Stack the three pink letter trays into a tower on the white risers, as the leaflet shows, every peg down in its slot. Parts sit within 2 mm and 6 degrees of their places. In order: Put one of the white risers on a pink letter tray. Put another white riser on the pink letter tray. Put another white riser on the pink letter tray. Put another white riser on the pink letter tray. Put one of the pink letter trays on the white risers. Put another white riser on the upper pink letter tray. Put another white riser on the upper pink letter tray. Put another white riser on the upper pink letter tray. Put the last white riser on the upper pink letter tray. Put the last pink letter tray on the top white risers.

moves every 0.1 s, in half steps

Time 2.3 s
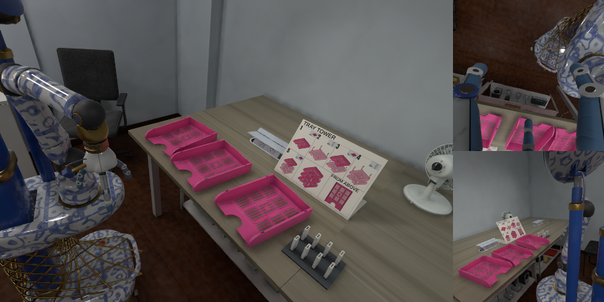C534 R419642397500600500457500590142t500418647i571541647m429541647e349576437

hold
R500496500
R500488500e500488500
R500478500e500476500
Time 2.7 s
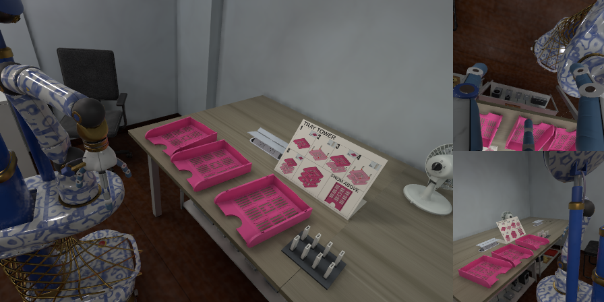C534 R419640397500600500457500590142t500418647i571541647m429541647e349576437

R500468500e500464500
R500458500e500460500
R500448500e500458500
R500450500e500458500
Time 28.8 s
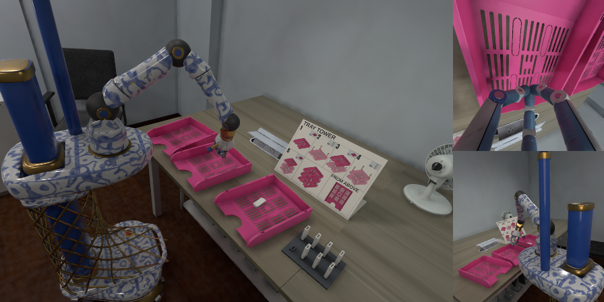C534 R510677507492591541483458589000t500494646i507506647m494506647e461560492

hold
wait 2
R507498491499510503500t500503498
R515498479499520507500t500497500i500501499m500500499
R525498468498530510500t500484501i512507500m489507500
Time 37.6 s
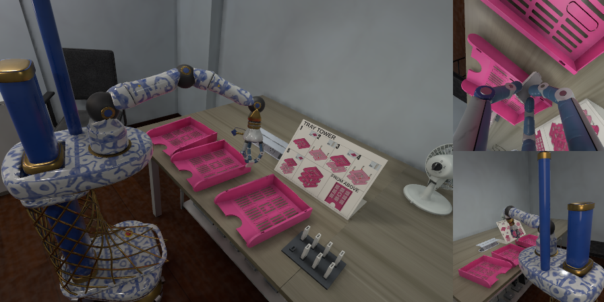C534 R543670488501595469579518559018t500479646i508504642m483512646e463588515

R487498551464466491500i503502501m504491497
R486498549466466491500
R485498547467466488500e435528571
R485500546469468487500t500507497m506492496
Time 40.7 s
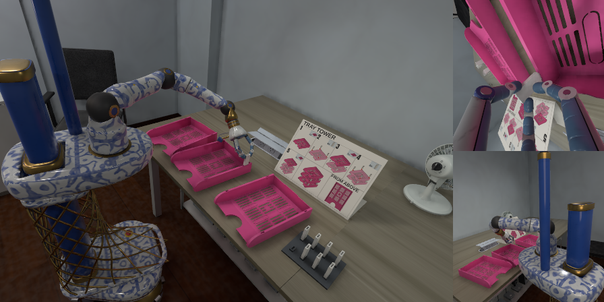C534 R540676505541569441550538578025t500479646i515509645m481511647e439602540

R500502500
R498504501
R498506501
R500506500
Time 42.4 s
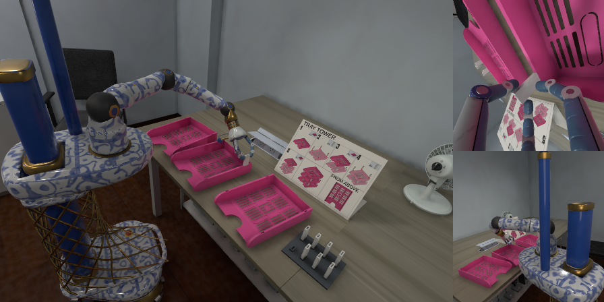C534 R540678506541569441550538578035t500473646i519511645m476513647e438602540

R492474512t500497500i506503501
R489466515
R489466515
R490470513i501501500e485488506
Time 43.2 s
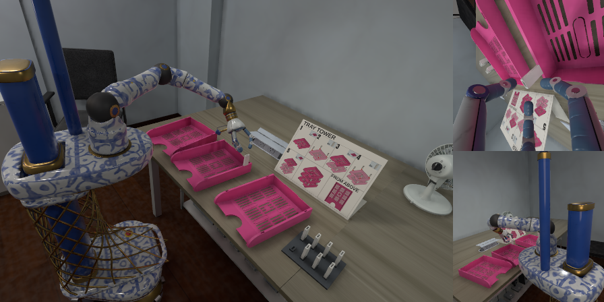C534 R537669510541569441550538578046t500469646i527516646m473516647e434598542

R500468500
R500442500
R500454500
R500484500
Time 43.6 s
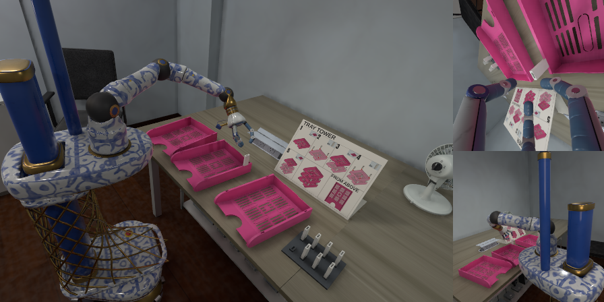C534 R537661510541570441550537578046t500469646i527516646m473516647e433592541

hold
hold
hold
B501495500
B504485500
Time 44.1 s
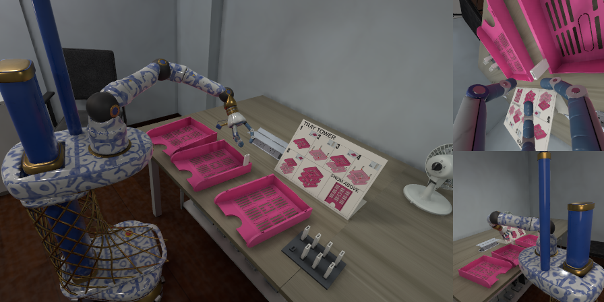C534 R537661510541569441550538578046t500469646i527516646m473516647e434592541

B507473500
R503500497 B509462500
B511454500
B513447500
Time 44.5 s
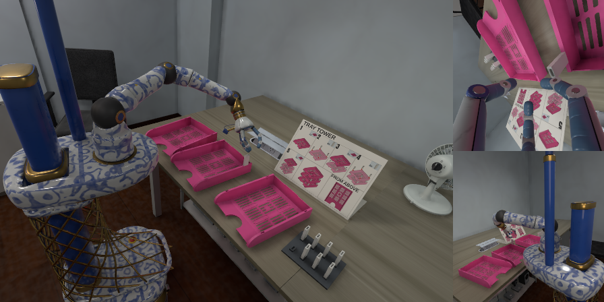C534 R547661498541569441550538578046t500469646i527516646m473516647e444592529

B514440500
B515436500
B516434499
B516434499
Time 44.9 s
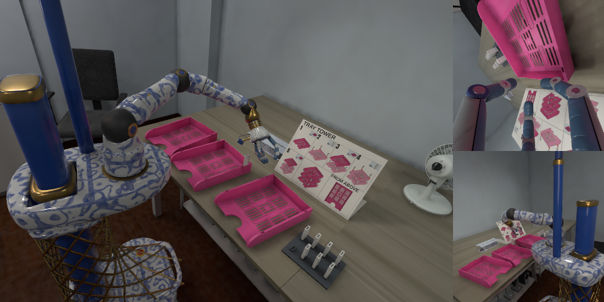C534 R564661476541569441550538578046t500469646i527516646m473516647e461592508

B516437500
B515442500
B513448500
B510455500
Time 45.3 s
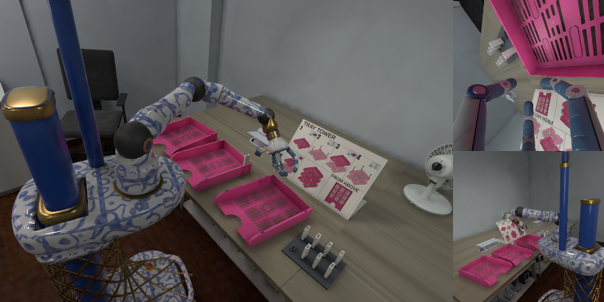C534 R581661457541569441550538578046t500469646i527516646m473516647e477592489

B508465500
B506476500
B503487500
hold
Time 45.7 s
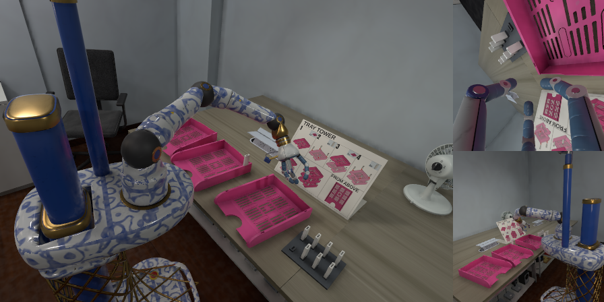C534 R588661448541569441550538578046t500469646i527516646m473516647e485592480

hold
hold
hold
hold
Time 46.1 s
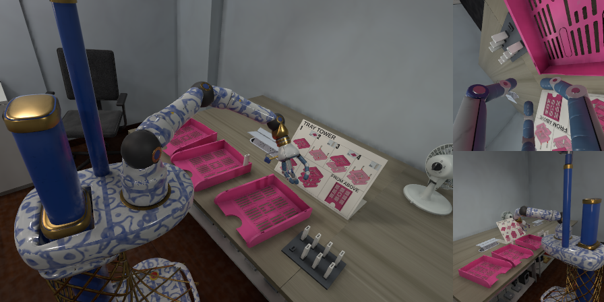C534 R588661448541569441550538578046t500469646i527516646m473516647e485592480

hold
R502504473508492503500t500503500i497498500m504498500
R503508445518482506500t500509500i493496500m505497500
R505512413526472511500t500507500i492495500
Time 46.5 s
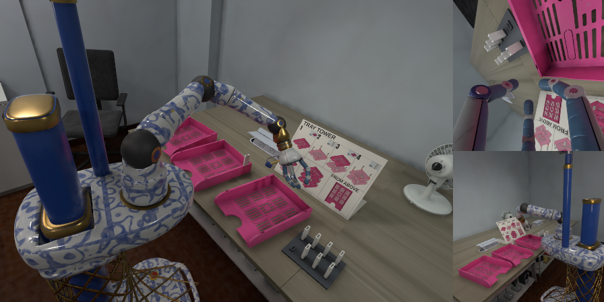C534 R588663441543575450542533585037t500474646i523513647m477514647e485586478

R503516394530468515500i496498500m505497500
R501518384534464518500i499500500m502499499
R502518386534462518500t500504499i496497498m506496498
R504514392532464519500t500502500i498499500m502498500
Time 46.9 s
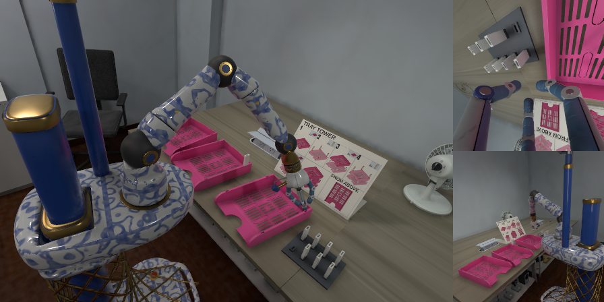C534 R588668418542588480514516598027t500478646i519511646m481511646e501560449

R506512396531464522500t500502499i497498499m504498499e567450283
R508512395529464522500t500499501i501501501m499501501e552484294
R507516393529464522500t500502500i498499499m503499499e541514313
R507516404526468521500t500506498i493496497m507496497e530532350
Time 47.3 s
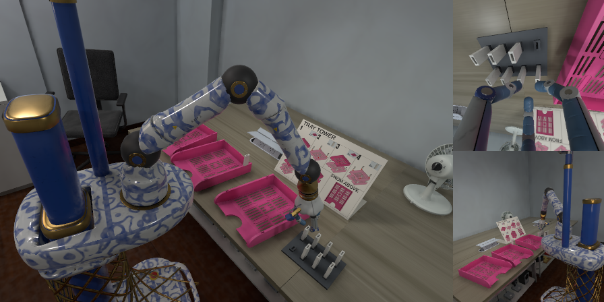C534 R589672397529595506488497599024t500480646i517510646m483510646e512555408

R504518422521474519500t500500501i500500501m499500500e525542390
R502524447514482513500t500498501e521540431
R501528471508490508500i504502502e517534463
R500520489m498501501
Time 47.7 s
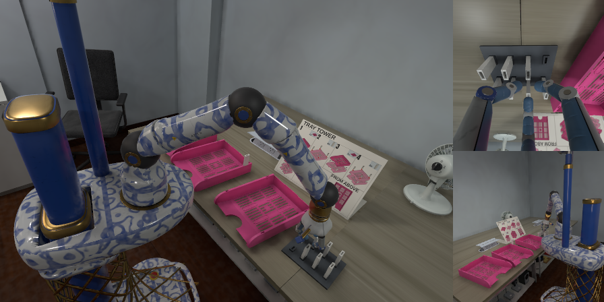C534 R589676388519597517478488597025t500479647i518510647m482510646e517562392

R498508496501500502500
hold
hold
hold
R503508501
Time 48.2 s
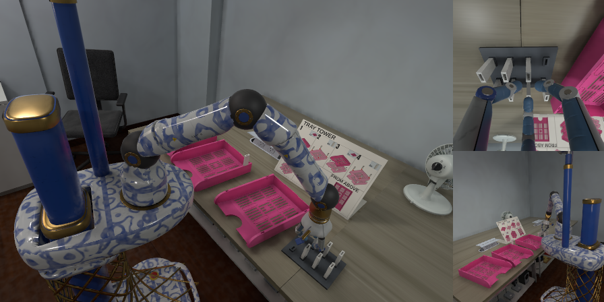C534 R589677388519597517478487597026t500479647i518510647m482510646e517563391

R505520502
R505532502
R500538500
R499536498
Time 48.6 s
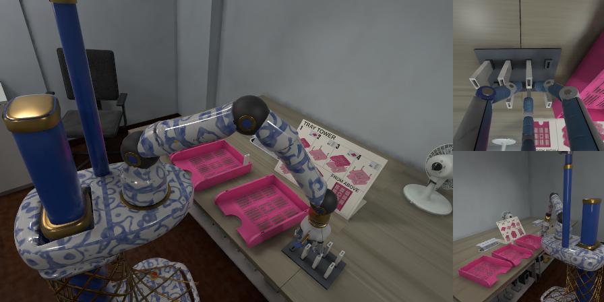C534 R589683388519597517478487597026t500479647i518510647m482510646e519567390

R500528500t500503500i498499500m502499500
R501518502t500509500i493496500m507496500
Rt500503499i498499499m501499499
R500502500t500505498i493496497m506497497
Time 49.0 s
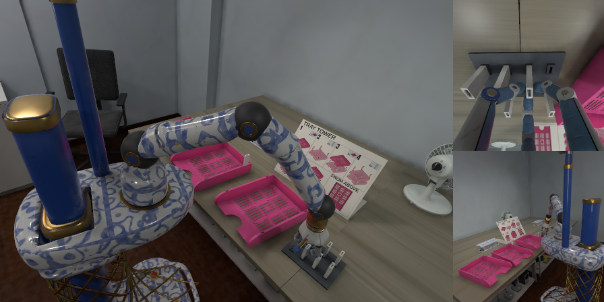C534 R590687388519597517478487597018t500484647i515509647m485508647e521570390

Rt500504500i497498500m503499500
Rt500503501m502499501
Rt500498501i503501501m501499502
Rm503498501
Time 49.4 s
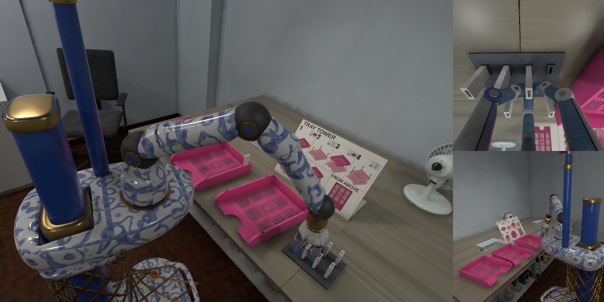C534 R589687388519597517478487597012t500487647i512508647m488507646e521570390

Rt500503499i497498499m502499499
R500496500t500508497i491495496m506497496
R500488500t500510496i488494495m507496495
R500478500i490494495
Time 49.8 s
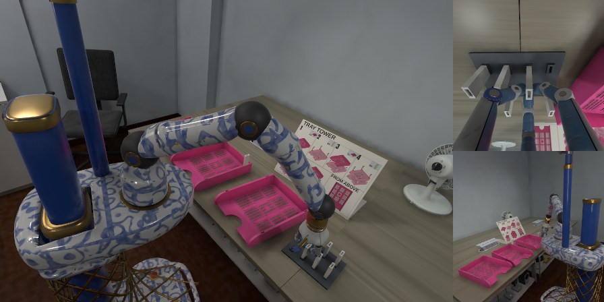C534 R589686388519597517478487597007t500488646i511507646m491505645e520570390

R500464500t500506497i493494496m504498497
R499452503t500504498i495494497m502499499
R493450509
R486454523
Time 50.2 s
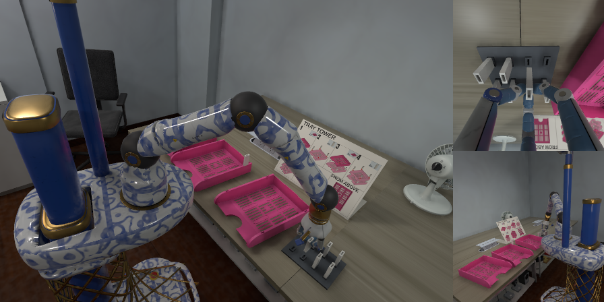C534 R589679388519597517478487597007t500488646i511507646m491505644e517564391

R471462554
R455470584499502503500
R444476604e467450566
R437482613499502503500t500506497i494493496m504499498
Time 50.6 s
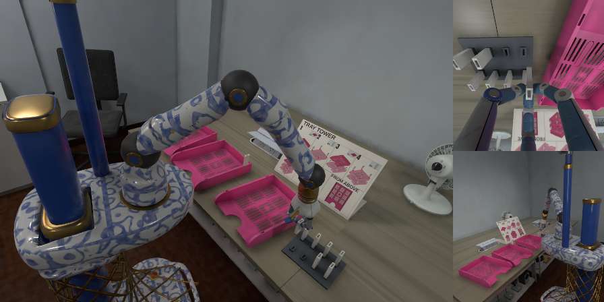C534 R581671405519597516479488597008t500488646i511507646m491505645e511553401

R433488615i493493496m505498498
R432492616501502502500i494493496m503499498
R431496614501504502500t500505498i495494496m502499499
R428498613499504503500i494493496
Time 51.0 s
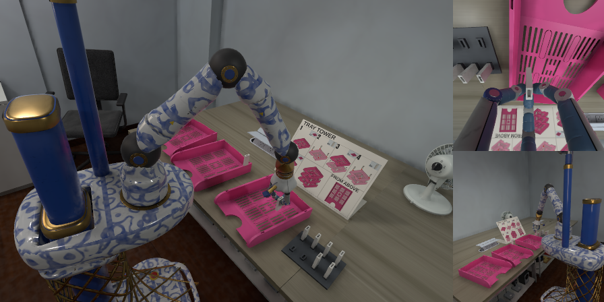C534 R566669429519597516481488597007t500488646i511507646m491505644e503546414

R427498609t500506498i493493496m503499499
R423498606499502503500t500507497i492492495m504498498
R420498603m505498498e452486572
R419500601499502503500
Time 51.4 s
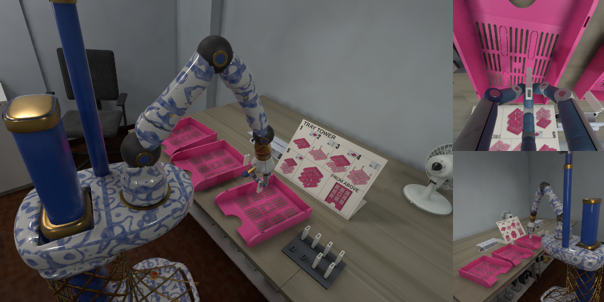C534 R553669449519597515483488598007t500489646i511507646m491505645e494542429

R416500599t500506497i493493496m503499499
R412500596498502501500t500505497i494493496m501499499
R409498593499502503500t500506497i493492495m502499498
R406498592501502502500t500505498i495493496m501499499
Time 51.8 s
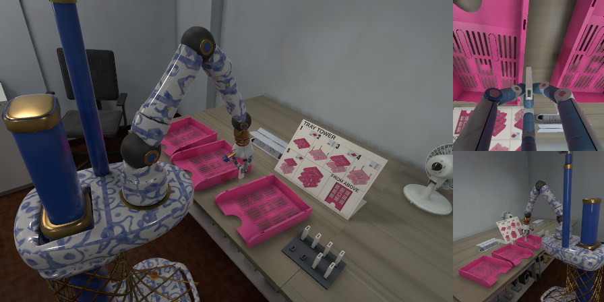C534 R532669472518597514485489598007t500488646i511507646m491505645e481540442

R405498588501504502500i494493496m502499499
R401498585t500507497i493492496m503498499
R397500585498502501500t500508496i492492495m504498498e411508551
R395500581e407512546
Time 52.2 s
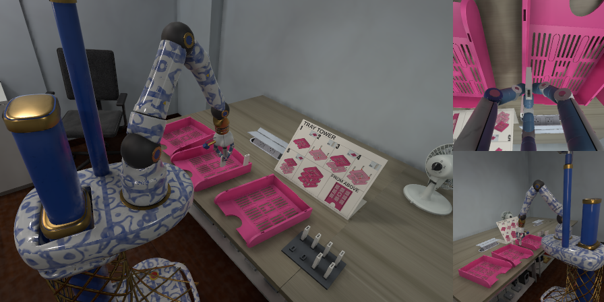C534 R512669491518598513487489599007t500488646i511507646m491505645e464541453

R392498578501502502500e410512538
R390498575501502502500e413514530
R389498575499502503500t500506497m502499499e415518525
R388500573498502501500t500507496m503498498e418522522
